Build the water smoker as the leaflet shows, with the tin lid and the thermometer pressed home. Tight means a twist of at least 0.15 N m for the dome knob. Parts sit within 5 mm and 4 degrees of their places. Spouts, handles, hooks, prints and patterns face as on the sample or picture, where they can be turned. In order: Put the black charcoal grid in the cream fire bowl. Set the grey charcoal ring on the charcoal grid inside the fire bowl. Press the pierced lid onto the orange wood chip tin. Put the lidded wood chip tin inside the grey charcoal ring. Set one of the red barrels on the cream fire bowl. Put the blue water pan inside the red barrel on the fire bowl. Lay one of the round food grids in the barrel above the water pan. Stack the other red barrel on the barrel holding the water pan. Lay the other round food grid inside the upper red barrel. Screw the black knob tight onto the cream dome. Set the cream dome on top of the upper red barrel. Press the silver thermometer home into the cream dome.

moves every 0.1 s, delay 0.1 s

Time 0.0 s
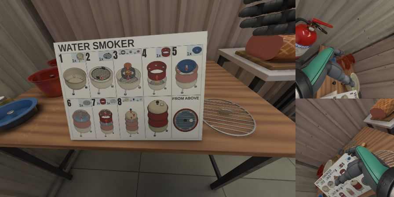C539 R536493294415517550553517583096t515488623i521606624m504606625r487607622l472604602e612551242 L398473264518508598596478484096t515512623i521394624m504394625r487393622l472396602e381536181 E509512

hold
R500498499 L500498499
R500494498e504492494 L500495498e501495496
R500489498501500500500e506485487 L500491498e502490492
R500484497e506480483 L500486497501500500500e501485490
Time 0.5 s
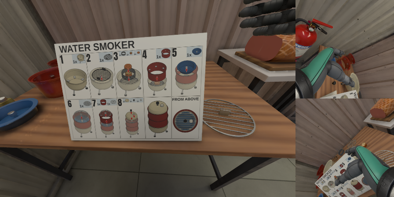C538 R536493294415516550553517583096t515488623i521606624m504606625r487607622l472604602e613550241 L398473264518507598596479484096t515512623i521394624m504394625r487393622l472396602e381536181 E509512

R499483498e505478482 L500484497e501481489
R499480499e504475481 L499481498e500477488
R500477499e503472481 L499477499e499472488
R500474499e503469483 L500474499e498468489
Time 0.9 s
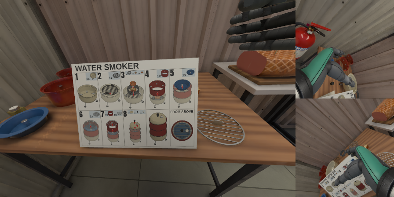C535 R537497299415516551553516583096t515488623i521606624m504606625r487607622l472604602e615553241 L399478269519507598596479483096t515512623i521394624m504394625r487393622l472396602e382541183 E509512

R500473500500500500500e502469486 L500473499501500500500e498467491
R501475500e501471487 L500475500e499469489
R500478500e501474487 L500477500e501469486
R500479500e500476488 L499477497e502471484
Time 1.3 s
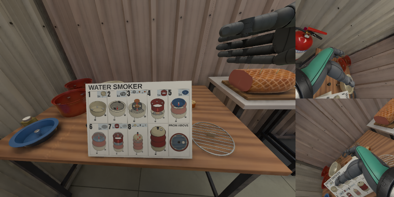C531 R538500305415516551553516583096t515488623i521606624m504606625r487607622l472604602e617554241 L400481277519506598596479483096t515512623i521394624m504394625r487393622l472396602e381542186 E509512

R500479500e500475488 L498474493501500499500e502473485
R500481500e500477488 L498474490502500499500e501477487
R500482500e500478488 L498474488503500500500e500481490
R500480500e499476490 L498471486504500500500e499481492
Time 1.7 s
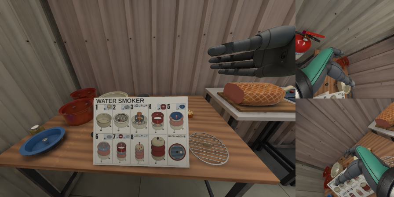C528 R539505311416516551553516583096t515488623i521606624m504606625r487607622l472604602e618557241 L400483280519504598596478482096t515512623i521394624m504394625r487393622l472396602e383543186 E509512

R500479500e499476490 L498470485504500499500e499481492
R500480500e499477489 L498472485503500499500e499481492
R500479500e499476489 L498471485503500500500e499481492
R500478500e499474490 L498469484504500500500e499480492
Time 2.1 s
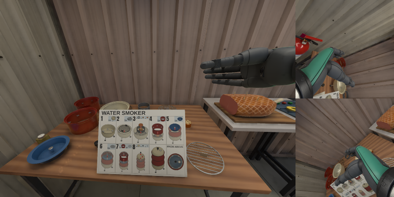C524 R540509317416516551553516583096t515488623i521606624m504606625r487607622l472604602e618559243 L401483280520499598596479481096t515512623i521394624m504394625r487393622l472396602e383548189 E509512

R500478501e499474491 L498469485504500499500e499480492
R500478501e499474492 L498470485503500499500e499480493
R501478501e499475493 L498470486503500500500e499480494
R501479500e499477493 L498473487503500500500e499482494
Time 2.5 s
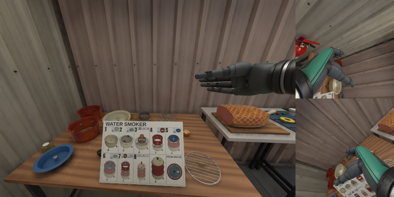C521 R541512324416516551554516583096t515488623i521606624m504606625r487607622l472604602e619561245 L401482279520493598596479479096t515512623i521394624m504394625r487393622l472396602e383551192 E509512

R500480500e499477494 L498474488503500499500e499482494
R500481501e499478495 L498475489503500499500e499483494
R500481501e499479495 L498477490502500500500e499483495
R500481500e498479495 L498477490502500500500e499483495
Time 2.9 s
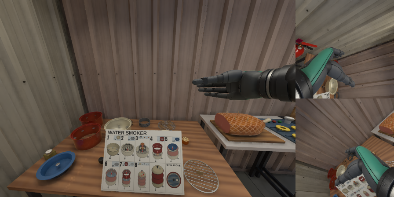C519 R542513328416516552554516583096t515488623i521606624m504606625r487607622l472604602e619561246 L400481279520489597595479478096t515512623i521394624m504394625r487393622l472396602e383554194 E509512

R500480500e499478495 L499476490502500500500e499482495
R500482500e499479495 L499478490502500500500e500483495
R501482501e499479496 L499477491502500500500e499483496
R500483501e499480496 L499478492502500499500e499484496
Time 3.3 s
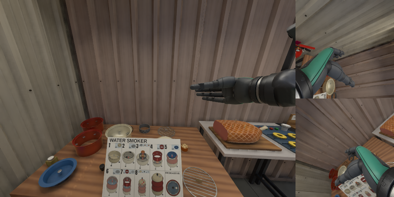C517 R542515332416516552554516583096t515488623i521606624m504606625r487607622l472604602e619562248 L400481278520486597595480478096t515512623i521394624m504394625r487393622l472396602e384556196 E509512

R500482501499500500500e499480497 L499479493502500499500e499484497
R500482500e499480497 L499479492502500500500e500484496
R500481500e499480497 L499479492e500483497
R500481501e499479496 L499478493501500500500e499482497
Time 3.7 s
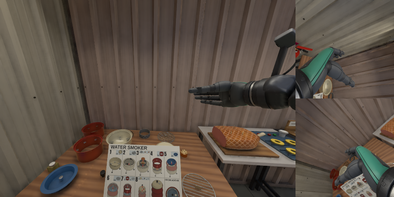C516 R543517335416517552554517582096t515488623i521606624m504606625r487607622l472604602e619562249 L400480278520483597595480477096t515512623i521394624m504394625r487393622l472396602e384558198 E509512

R500482501e500478495 L499478494502500500500e500482496
R500485501e500481494 L499482495e501486496
R501489501e500484494 L499487496e502489496
R501492500e501488496 L500490498e502493497
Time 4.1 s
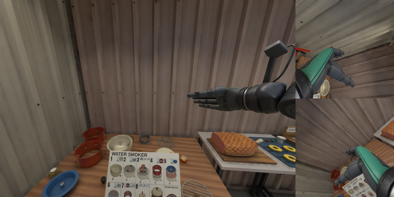C514 R544520339416517552554517582096t515488623i521606624m504606625r487607622l472604602e619562250 L400482278520481596595480477096t515512623i521394624m504394625r487393622l472396602e385561199 E509512

R500497500e501495498 L500495499
hold
hold
L500499500
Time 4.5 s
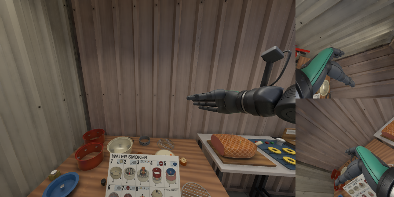C514 R544521339416517552554517582096t515488623i521606624m504606625r487607622l472604602e619562250 L400482278520482596595480477096t515512623i521394624m504394625r487393622l472396602e385561199 E509512

R500499500 L500499499501500499500
hold
L500499500500500500500 E500510
L500499500 E502535
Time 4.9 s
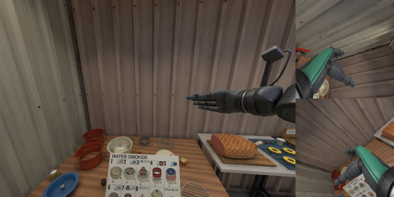C514 R544521339416517552554517582096t515488623i521606624m504606625r487607622l472604602e619562250 L400482278520481596595480476096t515512623i521394624m504394625r487393622l472396602e385561199 E509512

E503564
E504583
E503580
E502556
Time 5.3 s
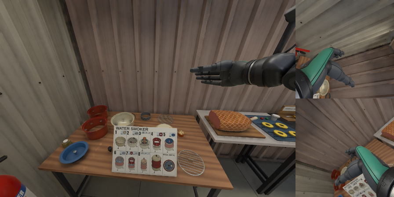C529 R545514340417517553555517582096t515488623i521606624m504606625r487607622l472604602e620556250 L401476281521481596595480476096t515512623i521394624m504394625r487393622l472396602e385555201 E509527

hold
hold
hold
hold
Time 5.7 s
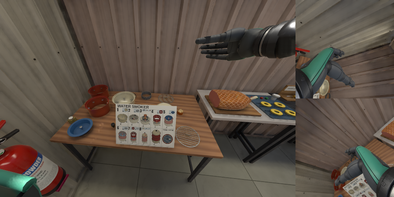C537 R545511341417517553555517582096t515488623i521606624m504606625r487607622l472604602e620553251 L401472282521481596595480475096t515512623i521394624m504394625r487393622l472396602e384551203 E510536

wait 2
L497501504498500500500
L494502509496500500500
L492502511496500500500
L491503511495500499500
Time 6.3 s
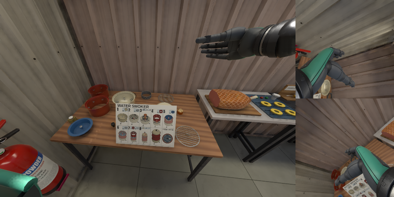C537 R545511341417517553555517582096t515488623i521606624m504606625r487607622l472604602e620552251 L400473285521485597595479476096t515512623i521394624m504394625r487393622l472396602e384550203 E510536

L490504513494500499500
L487505518492500500500
L483509526489499500500
L479513533486499499500
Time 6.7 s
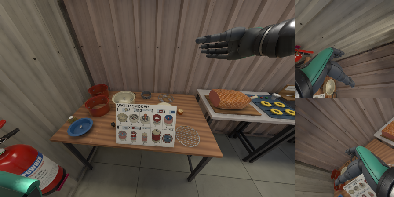C537 R545511341417517553555517582096t515488623i521606624m504606625r487607622l472604602e620552251 L394476292521495598595476478096t515512623i521394624m504394625r487393622l472396602e383547204 E510536

L477517538485499499500
L476519539484498500500
L477521539484497500500
L478521539484497500500
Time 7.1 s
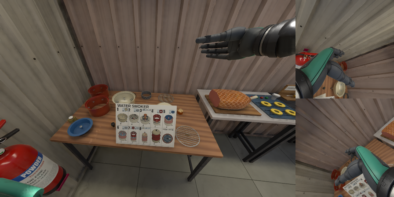C537 R545511341417517553555517582096t515488623i521606624m504606625r487607622l472604602e620552251 L384485308519518597595471486096t515512623i521394624m504394625r487393622l472396602e380537208 E510536

L478522539484497500500e490482528
L478523539484497500500
L479525539484497500500
L479526538484496501500
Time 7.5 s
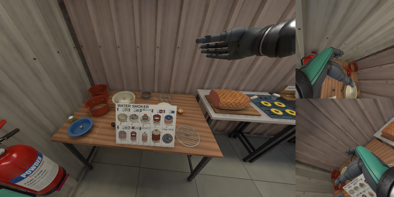C537 R545511341417517553555517582096t515488623i521606624m504606625r487607622l472604602e620552251 L374498327515544589595469499096t515512623i521394624m504394625r487393622l472396602e375527223 E510536

L479526537484496501500
L479527536484496501500
L480530535484496501500
L480531534485495501500
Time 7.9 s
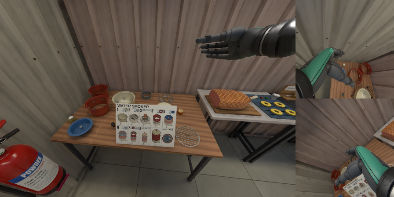C537 R545511341417517553555517582096t515488623i521606624m504606625r487607622l472604602e620552251 L365510341511562578595471510096t515512623i521394624m504394625r487393622l472396602e374525236 E510536

L480533533485495501500
L480535531484495501500
L481536530484495501500
L483538529484495501500e517515548
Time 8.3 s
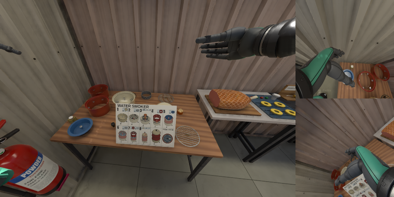C537 R545511341417517553555517582096t515488623i521606624m504606625r487607622l472604602e620552251 L356526354505579561594476523096t515512623i521394624m504394625r487393622l472396602e376530258 E510536

L486538526485495501500e517508538
L489536521488495501500e515505529
L493530512494497501500
L497523504
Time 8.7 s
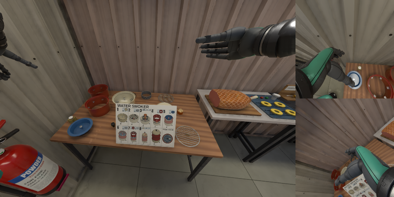C537 R545511341417517553555517582096t515488623i521606624m504606625r487607622l472604602e620552250 L351543363502590543593482533096t515512623i521394624m504394625r487393622l472396602e383535274 E510536

L499511499500499501500
hold
hold
hold
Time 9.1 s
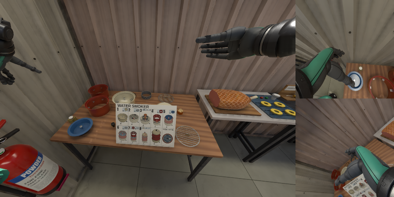C537 R545510341417517553555517582096t515488623i521606624m504606625r487607622l472604602e620552251 L351548364500590543592483534096t515512623i521394624m504394625r487393622l472396602e383537274 E510536

hold
L500500500
hold
Li501500500r500508501l500501501
Li502500500m501500500r500538496l502520507
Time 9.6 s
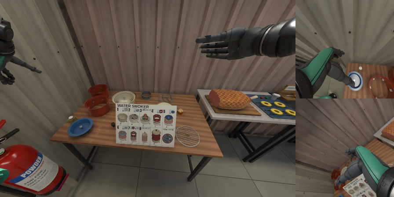C537 R545511341417517553555517582096t515488623i521606624m504606625r487607622l472604602e620552251 L351548364500590543592483534096t515512623i521394624m504394625r487393622l472396602e383537274 E510536

Li502500500m502500500r502563471l505552498
Lr502554450l507562471
Lr502526451l505541452
Lr501505473l502513464
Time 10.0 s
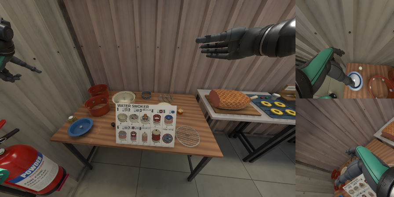C537 R545511341417517553555517582096t515488623i521606624m504606625r487607622l472604602e620552251 L351548364500590543592483534096t515512623i523394624m506394625r489459584l478457589e383537274 E510536

Ll500500482
Lr501500498
R500501500 L500501500r500500498l500499497
R500505500e501504500 L500505500l501500499e501508502
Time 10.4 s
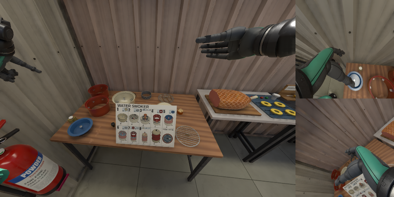C537 R545511341417517553555517582096t515488623i521606624m504606625r487607622l472604602e620552251 L351548364500590543592483534096t515512623i523394624m506394625r490460567l478461561e383537274 E510536

R500511500e501510501 L500510500r500500499e502517504
R500517501499500501500e501517502 L501517501e502524505
R500520501e501519502 L500520501e501526503
R500525501e502521500 L500524501e500527502
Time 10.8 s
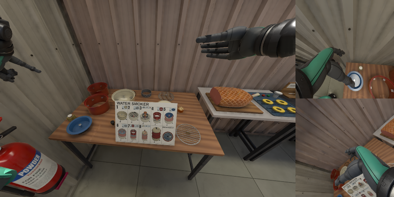C538 R545511341417516553555518581096t515488623i521606624m504606625r487607622l472604602e620551250 L350548363501590543592483534096t515512623i523394624m506394625r490460566l479461560e383537274 E510536

R500524500e502522500 L500524500e500526502
R501521500e502520502 L500521500e500524502
R501519500e502520503 L500519500e500523503
R500520500e502521504 L500519500e500524503
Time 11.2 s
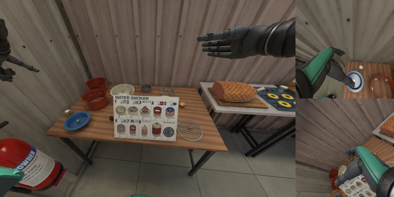C540 R545512338417516553555518581096t515488623i521606624m504606625r487607622l472604602e621552247 L350549360501590543592483535096t515512623i523394624m506394625r490460566l479461560e383540272 E510536

R500520500e502521504 L501520500e500525503
R500522500e502522504 L500521500499500501500e500525503
R500523500e502523504 L500523500e499526502
R500523500e502523505 L500522500e499527502
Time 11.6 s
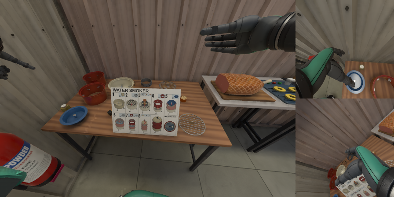C541 R544511335417516553555518581096t515488623i521606624m504606625r487607622l472604602e621549245 L349548356500591542592484535096t515512623i523394624m506394625r490460566l479461560e382539269 E510536

R500522500e502523505 L501521500e500527503
R500522500500500500500e502523505 L501522500e499527503
R500521500e502523506 L500522500e499526503
R500521500e502523506 L500521500500501500500e499526503
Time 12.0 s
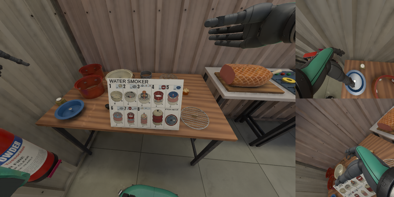C544 R543509330417516553555518582096t515488623i521606624m504606625r487607622l472604602e621549242 L348546351500591542592484535096t515512623i523394624m506394625r490460566l479461560e380540265 E510536

R500522500e502523505 L500521500e500527503
R500520499e503522505 L500520500e500526503
R500519499e503521506 L501519500e500526504
R500519499e502522508 L501518499e501528506
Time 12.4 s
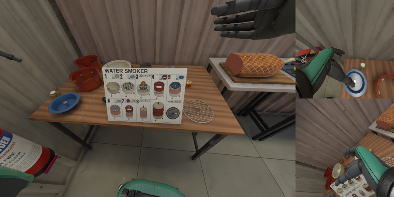C547 R542507325416516552555518582096t515488623i521606624m504606625r487607622l472604602e622546240 L347544347500591542592484534096t515512623i523394624m506394625r490460566l479461560e380539262 E510536

R500515499e502521510 L500515499501500500500e502528508
R500510498e501516509 L500510499e502524508
R499504497501500499500e501508505 Le503515507
R499499497 L500499499
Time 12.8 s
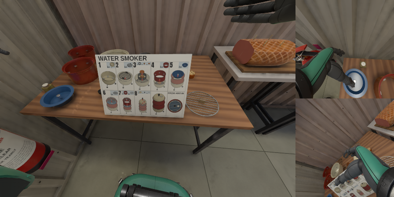C550 R541501320417517552555518582096t515488623i521606624m504606625r487607622l472604602e622544239 L346538341500590543592483535096t515512623i523394624m506394625r490460566l479461560e380540260 E510536

hold
L500501499500500500500
hold
hold
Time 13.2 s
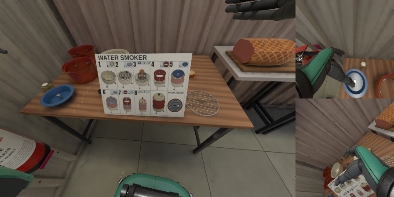C549 R541501320417517553555517582096t515488623i521606624m504606625r487607622l472604602e622544239 L346538341500590543592483535096t515512623i523394624m506394625r490460566l479461560e380541261 E510536

B501503497
B505510488
B510520475
B515531463
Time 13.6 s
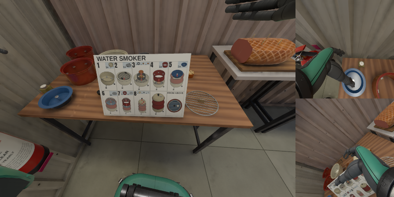C549 R541501320417516553555517582096t515488623i521606624m504606625r487607622l472604602e622545241 L346537341500590543592483535096t515512623i523394624m506394625r490460566l479461560e379541260 E510536

B520540452
B525548443
B528553436
B529556431
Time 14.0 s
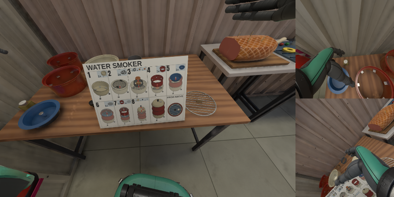C549 R541501320417517553555517582096t515488623i521606624m504606625r487607622l472604602e624545241 L346538341500590543592483535096t515512623i523394624m506394625r490460566l479461560e381541256 E510536

B530557429
B530556431
B529553434
B526549440
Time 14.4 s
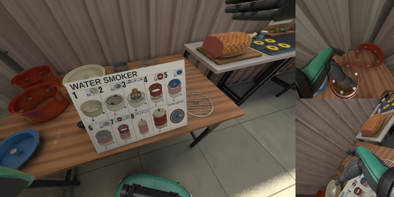C549 R541501320417517553555517582096t515488623i521606624m504606625r487607622l472604602e624545240 L346539341500590543592483535096t515512623i523394624m506394625r490460566l479461560e381541256 E510536

B522543448
B517535458
B512525469
B507514482
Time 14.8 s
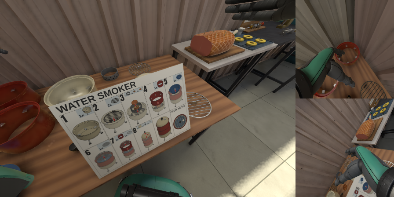C550 R541501320417517552555517582096t515488623i521606624m504606625r487607622l472604602e623544239 L346539341500590543592483535096t515512623i523394624m506394625r490460566l479461560e381541258 E510536

hold
hold
hold
hold
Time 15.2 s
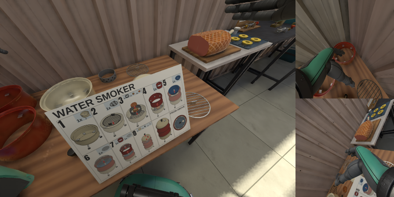C549 R541501320417517553555517582096t515488623i521606624m504606625r487607622l472604602e621545239 L346538341500590543592483535096t515512623i523394624m506394625r490460566l479461560e379541261 E510536

hold
hold
hold
hold
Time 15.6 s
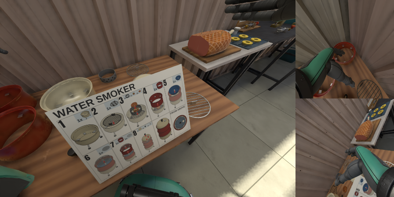C549 R541501320417517553555517582096t515488623i521606624m504606625r487607622l472604602e622544239 L346539341500590543592483535096t515512623i523394624m506394625r490460566l479461560e380541260 E510536

L499503503t500496501i500507501m500504500
L498508508500501500500t500490501i500513501m500510500
L497512512500502500500t500489501i501514501m500512500
L498514514500502500500t500487500i501512500m500512500
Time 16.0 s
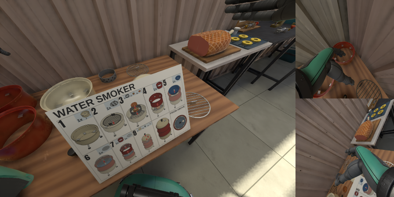C549 R541501320417517553555517582096t515488623i521606624m504606625r487607622l472604602e622545239 L346541343501590543593483534088t515505624i523405626m506401625r490460566l479461560e380541261 E510536

L501518515499501499500t500488500i500511500m500512500
L504521517497501498500t500487500i500511500m500512500
L508523517496500498500t500487500i500511500m500512500
L510524517495499499500t500488500i500512500m500512500
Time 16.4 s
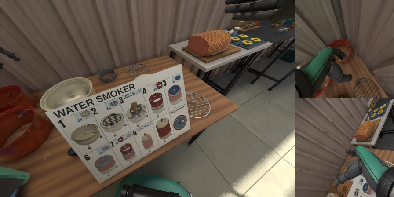C549 R541501320417517553555517582096t515488623i521606624m504606625r487607622l472604602e622545239 L347549350503592540593482532058t515490624i524419626m506416625r490460566l479461560e383543266 E510536

L512525515494499499500t500490500i500512500m500512500
L512525514494500499500t500491500i500511500m500512500
L512525514494499499500t500491500i500506500m500510500
L513525514493499499500t500492500i500504500m500505500
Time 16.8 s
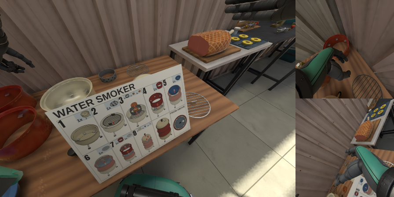C549 R541501320417517553555517582096t515488623i521606624m504606625r487607622l472604602e622544239 L352560356505595532593484534030t515477624i524433626m506431625r490460566l479461560e388546272 E510536

L514525513492499500500t500497500m501503500
L514525512492499501500
L515525510492498501500t500495499i499503499m500504499r500499499l500500499
L515525509492498501500t500498500i500500499m500501500r500499500
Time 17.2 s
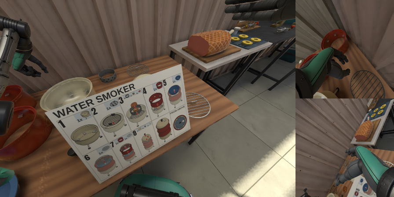C549 R541501320417517553555517582096t515488623i521606624m504606625r487607622l472604602e622544239 L358571361504598520592489538022t515473624i524436626m507435625r490460566l479461560e395547280 E510536

L517524507491497501500i500499500
L519521504490496501500r500500501
L520518500491496502500m500499500
L519516496492496502500
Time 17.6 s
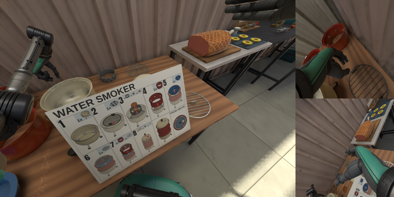C549 R541501320417517553555517582096t515488623i521606624m504606625r487607622l472604602e622544239 L366581363501600507590496543020t515471624i524435625m507436625r490460566l479461559e403548287 E510536

L513517496495497501500
L506518498497499500500
L502515499
L501511500
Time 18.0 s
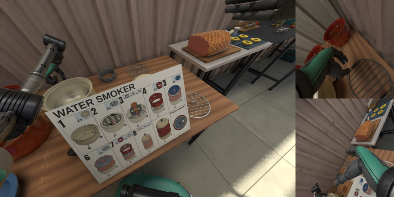C549 R541501320417517553555517582096t515488623i521606624m504606625r487607622l472604602e622545239 L371588362500600500589501546020t515471624i524435625m506436625r490460566l479461559e407550289 E510536

L500506500
hold
hold
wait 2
L496493505503499501500
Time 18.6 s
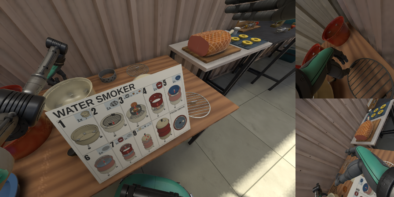C549 R541501320417517553555517582096t515488623i521606624m504606625r487607622l472604602e622545239 L371591362500600500589500546020t515471624i524435625m506436625r490460566l479461559e407551289 E510536

L492486511505498502500
L496476514507497505500
L501469515508494507500
L505468510505489505500
